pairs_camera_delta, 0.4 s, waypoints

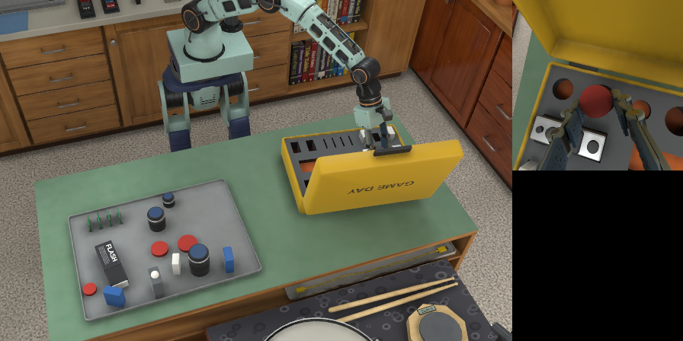R 380 -43 1755, 25 85 47, -76 47 -45, 43. Base. Camera 2294, 2 -67 -74

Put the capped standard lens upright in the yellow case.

position x=+80 y=+0 z=+16 rotation rx=+0.0 ry=-0.1 rz=-0.8 grip=-9
